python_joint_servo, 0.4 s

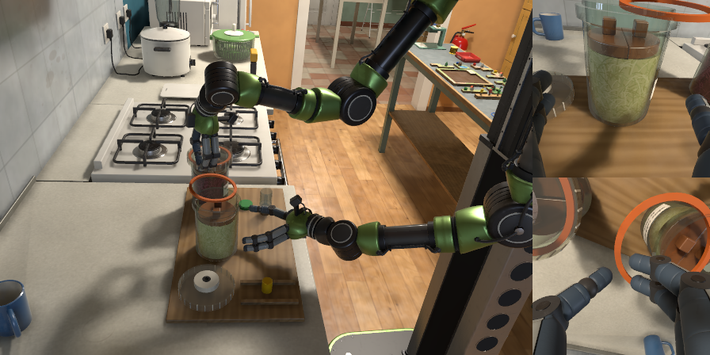R joints -14 30 78 -37 -94 -107, 668 -133 212, 6 6 -100, -44 90 3, 16, tips 0 -17 145, 12 16 147, -12 16 147. L joints -25 -7 76 116 -29 -27, 550 -17 97, 97 -19 -16, -19 -98 0, 126, tips 0 72 145, 12 -71 147, -12 -71 146. Torso joints 798. Base. Camera 669 843 774, -14 -84 -53, -99 13 6
right.servo_j([-0.248, 0.528, 1.364, -0.640, -1.639, -1.874])
right.gripper.move(0.016)
right.move_thumb(0.000, -0.017, 0.145)
right.move_index(0.012, 0.016, 0.147)
right.move_middle(-0.012, 0.016, 0.147)
left.servo_j([-0.444, -0.128, 1.322, 2.032, -0.509, -0.477])
left.gripper.move(0.126)
left.move_thumb(0.000, 0.072, 0.145)
left.move_index(0.012, -0.071, 0.147)
left.move_middle(-0.012, -0.071, 0.146)
torso.move(0.798)
base.move(0.000, 0.000, 0.000)

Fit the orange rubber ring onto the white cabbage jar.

right.servo_j([-0.210, 0.447, 1.512, -0.530, -1.801, -1.386])
right.move_middle(-0.012, 0.016, 0.146)
left.servo_j([-0.412, 0.008, 1.155, 2.044, -0.549, -0.505])
left.move_thumb(0.000, 0.073, 0.146)
